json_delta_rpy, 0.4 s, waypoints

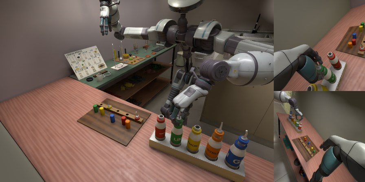R 538 -363 516, 0 0 -100, 74 68 0, 119, tips 21 -14 152, 30 130 154, 6 130 155. L 674 411 225, 2 -2 -100, -98 22 -2, 28, tips 22 -34 153, 36 -83 154, 9 -83 153. Base. Camera 1130 661 677, -55 -66 -52, -75 66 -4

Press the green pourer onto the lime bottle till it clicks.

{"right": {"position": {"x": 0.1, "y": -0.1, "z": -0.2}, "thumb": {"thumb_x": 0.0, "thumb_y": 0.1, "thumb_z": 0.0}, "index": {"index_x": 0.0, "index_y": -0.1, "index_z": 0.0}}, "left": {"position": {"x": 0.0, "y": 0.1, "z": -0.8}, "grip": 0.38, "thumb": {"thumb_x": -0.1, "thumb_y": 8.4, "thumb_z": -0.1}, "index": {"index_x": -1.6, "index_y": -6.8, "index_z": 0.0}, "middle": {"middle_x": 0.1, "middle_y": -7.8, "middle_z": 0.6}}, "base": {"forward": 0.1, "left": 0.0, "turn_left": 0.0}}
